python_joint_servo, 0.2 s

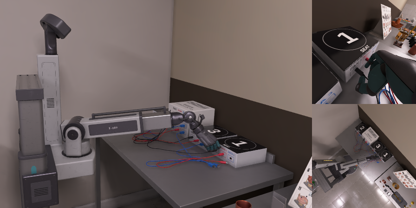R joints 20 97 134 -15 -59 62, 747 -272 47, 37 19 -91, 34 -94 -5, 12, tips 17 25 104, 17 69 105, 6 36 87, -8 31 78, -18 32 70. Torso joints 452. Base. Camera -189 -1574 683, 40 89 -24, 92 -40 3
arm.servo_j([0.351, 1.695, 0.134, -0.256, -1.026, 1.081])
arm.gripper.move(0.012)
arm.move_thumb(0.017, 0.025, 0.104)
arm.move_index(0.017, 0.069, 0.105)
arm.move_middle(0.006, 0.036, 0.087)
arm.move_ring(-0.008, 0.031, 0.078)
arm.move_little(-0.018, 0.032, 0.070)
torso.move(0.452)
base.move(0.000, 0.000, 0.000)

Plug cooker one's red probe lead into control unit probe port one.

arm.servo_j([0.345, 1.716, 0.132, -0.306, -1.077, 1.165])
arm.gripper.move(0.023)
arm.move_thumb(0.016, 0.018, 0.106)
arm.move_index(0.016, 0.077, 0.106)
arm.move_little(-0.018, 0.032, 0.071)
